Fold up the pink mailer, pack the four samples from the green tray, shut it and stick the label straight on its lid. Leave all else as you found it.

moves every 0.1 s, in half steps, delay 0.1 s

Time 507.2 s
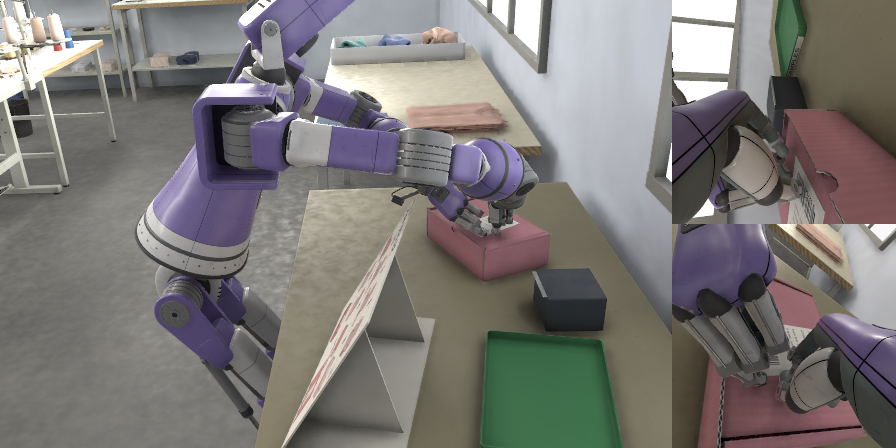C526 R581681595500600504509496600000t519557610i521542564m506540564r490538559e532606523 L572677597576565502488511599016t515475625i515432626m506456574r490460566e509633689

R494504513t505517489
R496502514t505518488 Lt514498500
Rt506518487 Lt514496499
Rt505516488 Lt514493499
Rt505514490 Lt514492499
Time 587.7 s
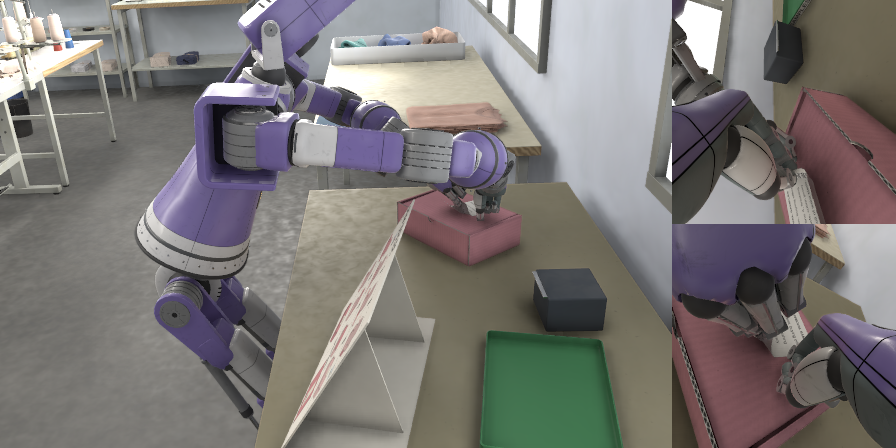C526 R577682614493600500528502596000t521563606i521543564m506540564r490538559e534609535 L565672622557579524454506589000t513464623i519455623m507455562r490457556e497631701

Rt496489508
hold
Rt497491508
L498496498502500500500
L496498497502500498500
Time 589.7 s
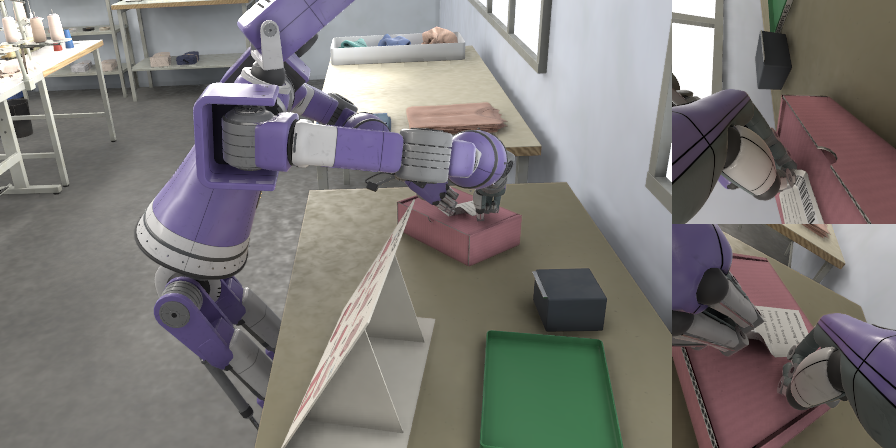C526 R576683614493600500528502596000t520563605i521543563m506540564r490538559e534610535 L561676621567569527460504591000t513464623i519455624m507455563r490457556e494636700

Lt501497499i499504498
L507506505t499501500i499500500
Rt497490511 L511506508t500502500i500498500
L513508510t500502500
Rt498493511 L515508510t501502500i500496501
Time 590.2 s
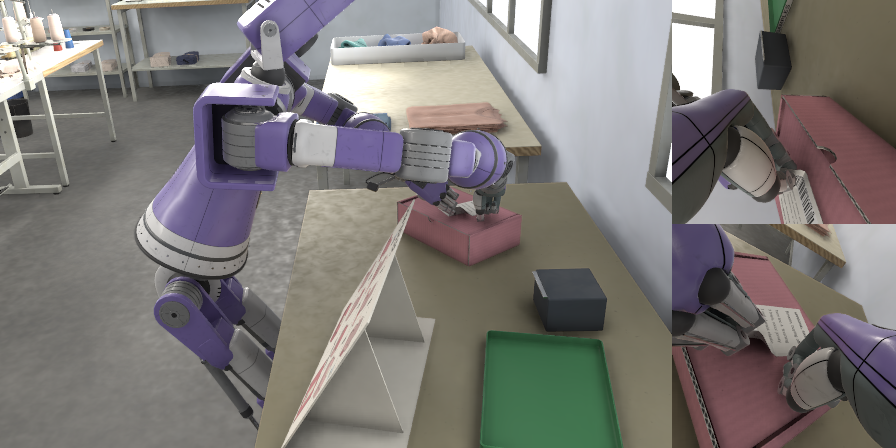C526 R576683614493600499528503596000t520563604i521542563m506540564r490538559e534610535 L561676621567569527460504591000t512466623i518455623m507455562r490457556e494636700

Rt498494510 L517508510t501504500i499491502m500500502r500500501
Rt499495510 Lt502504501i497479504m500501506r500502505
Rt498493510 Lt503505501i496475503r500501505
Rt498491511 Lt502502501i496474501m500500506r500501505
Rt497489511 Lt502499501i496477499m500500506r500501505
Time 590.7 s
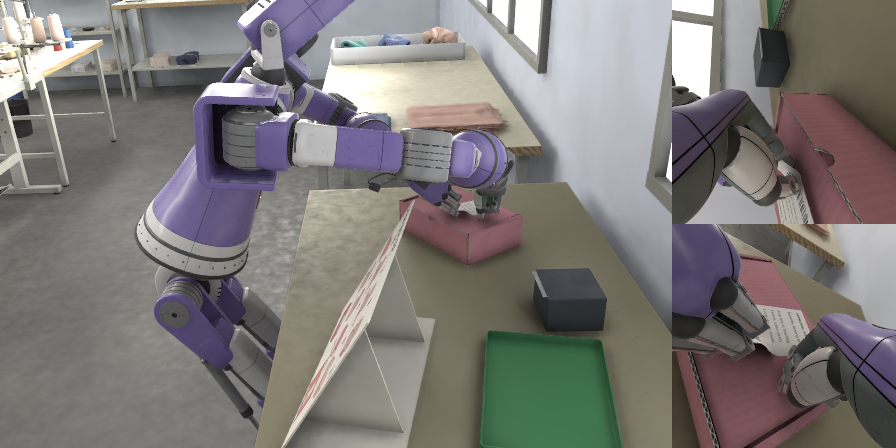C526 R577683614493600500528502596000t520565605i521544563m506540564r490538559e534610535 L562677622566570527459503591005t512471624i517447625m507456568r490458560e494636700

Rt497488511 Lt504500501i496480500m500500502r500501505
Rt496486511 Lt505496501i498487502m500500504r500501504
Rt496485511 L506500497t505494499i499498501m500500501r500500501
L504498501t506488497i501506500m500500499r500500497
Rt496485510 L502500502500500500500t506484495i502511498m500500497
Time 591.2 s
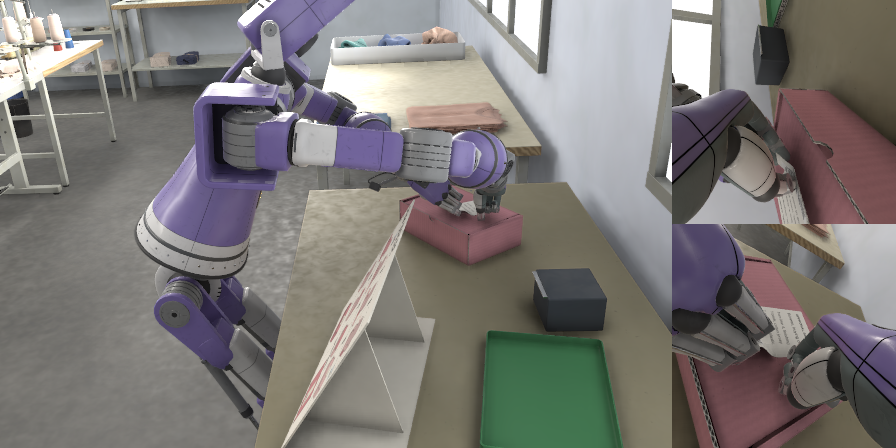C526 R577683615493600500528502596000t519563605i521543564m506540564r490538559e534610535 L562677623567569527459503591003t511467624i516440623m507456573r490459566e493635701

L501500506m500500497r500500497
Rt496485510 L501500508t502491497i501507498m500500497r500500497
Rt496485511 L501500506500498502500t501493498i500504499m500500497
Rt496485512 Lt500494498i500503499m500500497r500500497
Lt500498500i500500501m500500497r500499497
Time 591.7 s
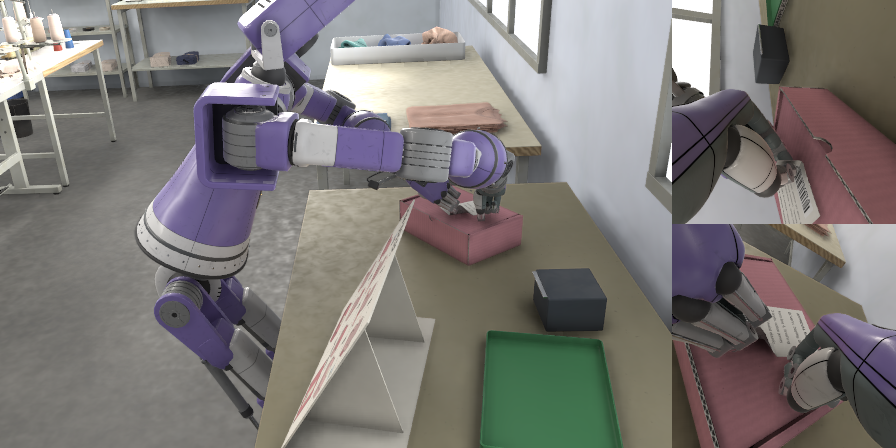C526 R577683615493600499528503596000t519563603i521543563m506540564r490538559e534610536 L561677624566570528459503591000t516458622i517447622m507456568r490459560e492634702

Rt497486513 Lt499501500i499498501m500500497
Rt497488513 L504502503m500500497r500499498
Rt498491512 Lt500499500i500499500m500499498r500499498
Rt498491511 L508504503t501498500i500501500m500499498
Rt498490511 L510506501r500499499
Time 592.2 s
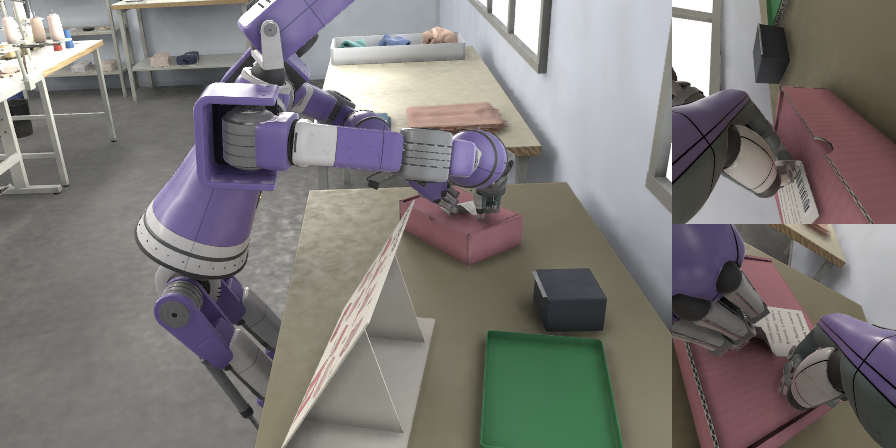C526 R577683614493600499528503596000t520564605i521543563m506540564r490538559e534609535 L561677625566570528459503591000t515459622i517446623m507455564r490458557e492634702

Rt498489511 L512508504
Rt497488512 L512508504t500497499
Rt497487512 L513508506i500499501
Rt497486512 Lt500498499i500498501
Rt496485512 L511508506t500499500i499497501m500500501r500500501
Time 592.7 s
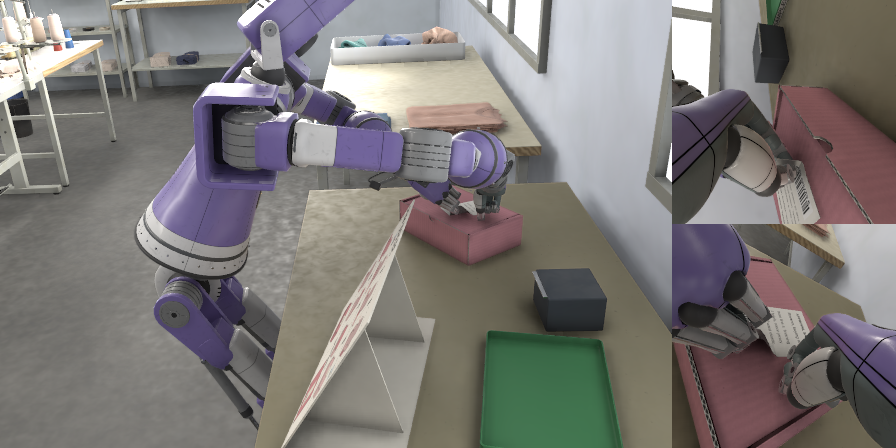C526 R577683615493600500528502596000t519564605i521543563m506540564r490538559e534610535 L562677624566570528459503591000t515459623i517447623m507455563r490457556e493635701

Li499497501
Rt496484512 Lm500501502r500501502
Rt496484511
Rt496483511 L508504503t501496498i500501500m499501502
Lt501490496i501507498
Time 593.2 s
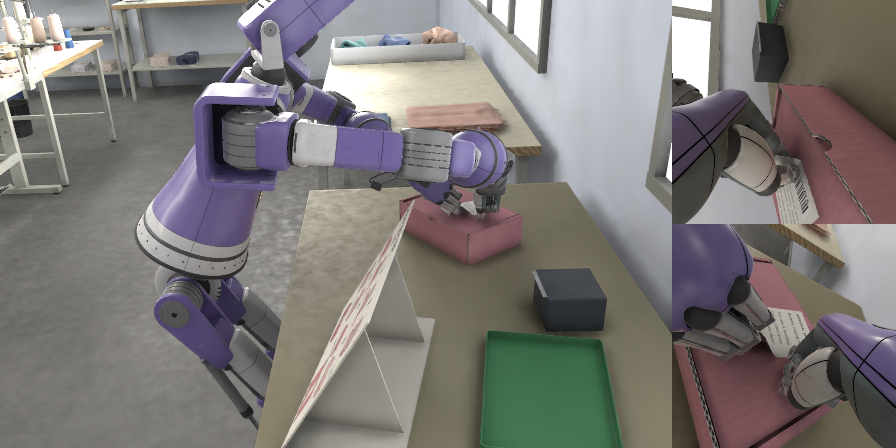C526 R577683615493600500528502596000t519563605i521543563m506540564r490538559e534610535 L563678625566570528459503591000t515460623i517446623m507456565r490458558e493635701

Rt496484511 L506502501t502487495i502510496m500499499r500500499
Lm500499498r500499498
Rt497485512
Li501510496m500500498
Rt497486513
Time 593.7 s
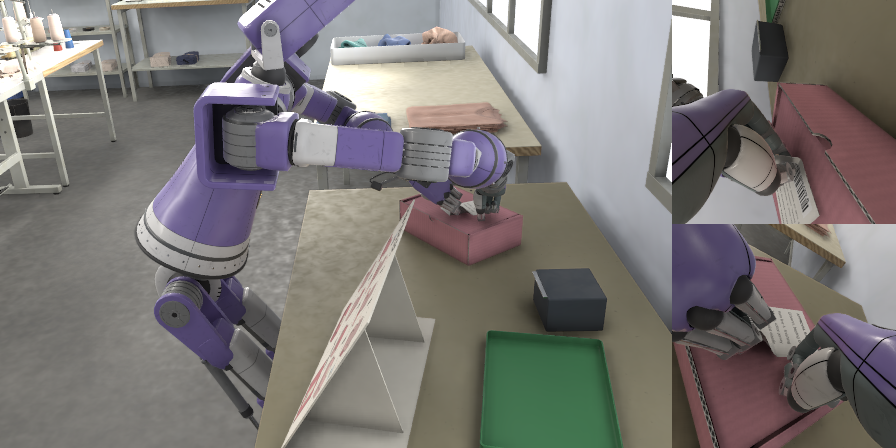C526 R577683615493600499528503596000t519563604i521543563m506540564r490538559e534610536 L563678625566570528458502591000t516458622i517447623m506455564r490457556e493635701

Rt497488513
Rt498490512
hold
Rt498489512 Lt501489496i501509497
Rt497488512
Rt497487512
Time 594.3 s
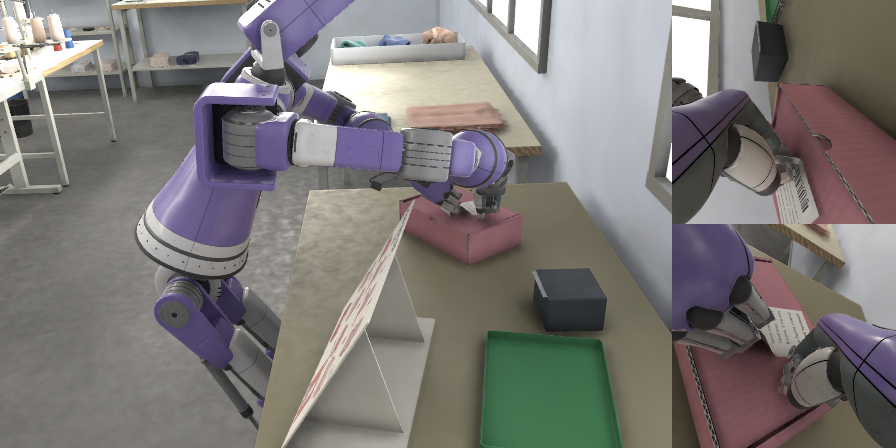C526 R577683615493600500528502596000t519564605i521543563m506540564r490538559e534609535 L563678625566570528459502591000t515458622i517448623m507455563r490457556e493635701

Lt501490496i501506497
Rt497486511 Lt501492497i501505498
Lt501494498i501503499
Rt497485510 L506500501500500502500t501493498i501504499
L506496503497500504500i501505498
Rt496485510 L508494503495498507500
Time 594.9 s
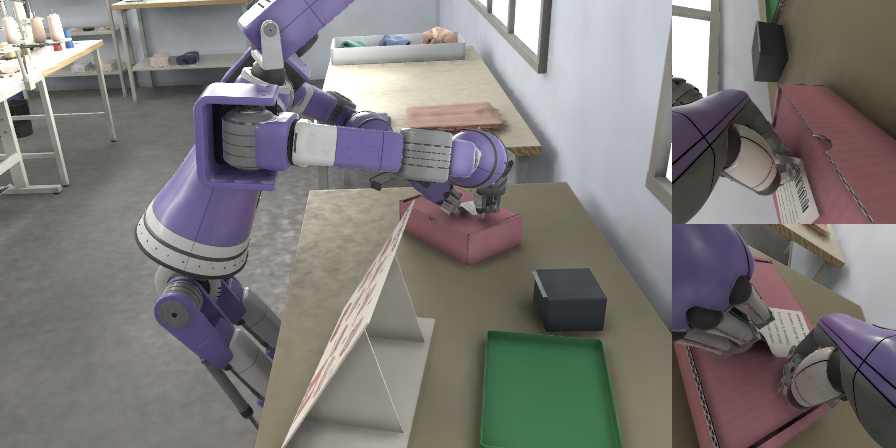C526 R577683615493600500528502596000t519563605i521543564m506540564r490538559e534610535 L563678625565570528458502591000t515458622i517447624m507455563r490457556e493635701

Rt496486510 L510492503495498509500i500505498
L512490504497498508500t500494498i500504499
Rt497486512 L512490504497498508500i500503499
Rt497486513 L512492504495498505500
Rt497488513 L510494503495498505500t499496498i500502499e508486503
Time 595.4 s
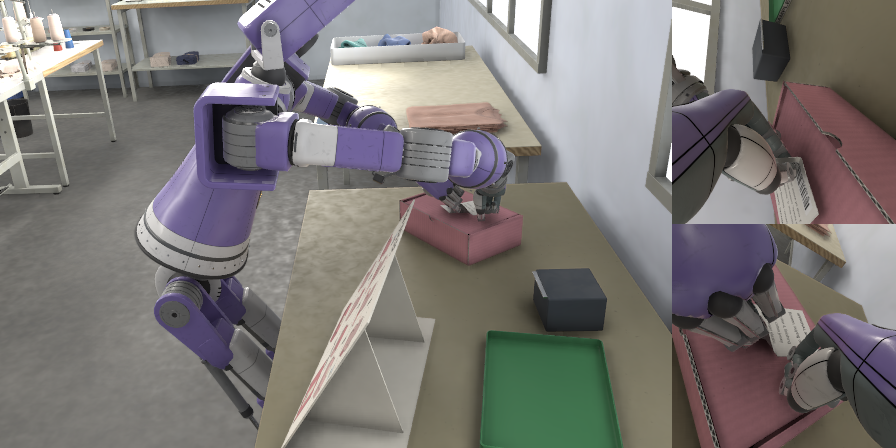C526 R577683615493600499528503596000t519563603i521543563m506540564r490538559e534610536 L564676625560576527457502590000t516458623i517447624m507455563r490457556e494632702

Rt498490512 L510494503497498506500t499496499i500501500
Rt498491511 L512492502497498506500
Rt498491511 L512492502497498504500t499495498i500502499
Rt498490512 L510494501497500504500t499496499
Rt498489512 L508494501497500504500t499497499i500501500m500500501
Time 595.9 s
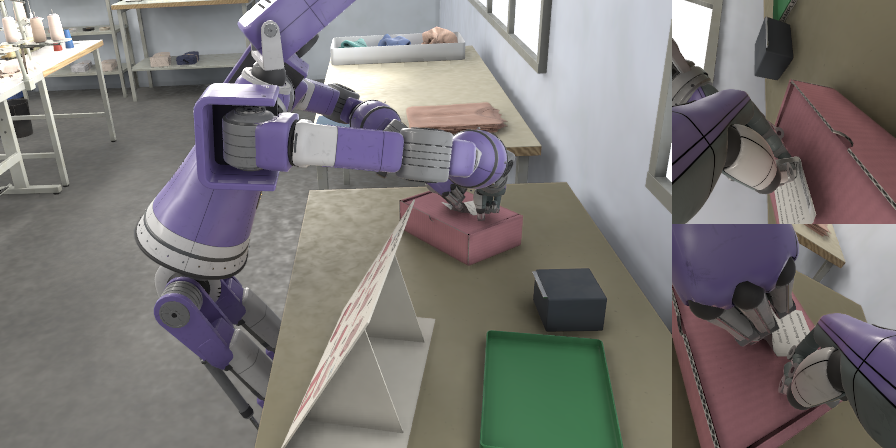C526 R577683615493600499528503596000t519564604i521543563m506540564r490538559e534610535 L565675626555580525455503589000t516459623i517447624m507455563r490457556e496630702

Rt497488512 L508494501m500500502r500500501
Rt497487512
Rt497486511 Lt499498499r500501501
Rt497485511 Lt499499500i500499500m500500502r500501502
Rt496485510 L506498501t499500500i499498500m500501503r500501503
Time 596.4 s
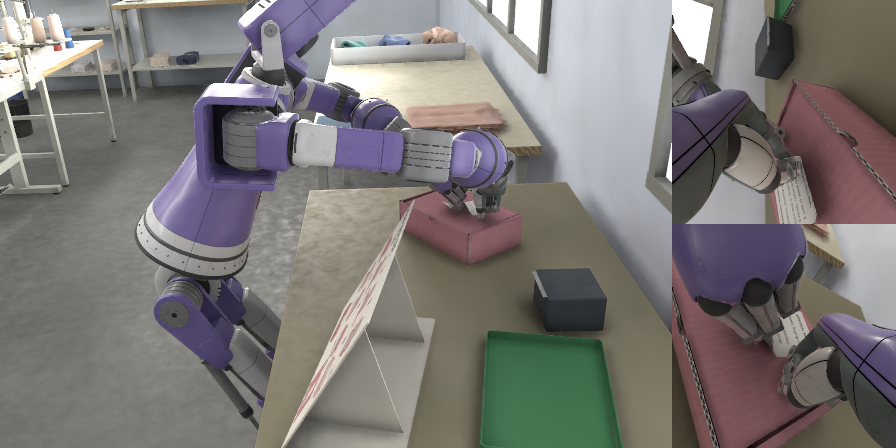C526 R577682615493600500528502596000t519564605i521543564m506540564r490538559e534610535 L565675626554581524455503589000t516459623i517446624m507455565r490457557e496629702

Rt496485510 Lt499496499i500501500m500501504r500501503
Rt496485509 L504500499t501489496i501508497m500500502
L504500499500500500500t502482493i503515494m500500499r500500499
Rt497486510 Lt502482492i503516492m500500497r500499498
Rt497487512 L502500498t501488495i501512495m500500497r500499497
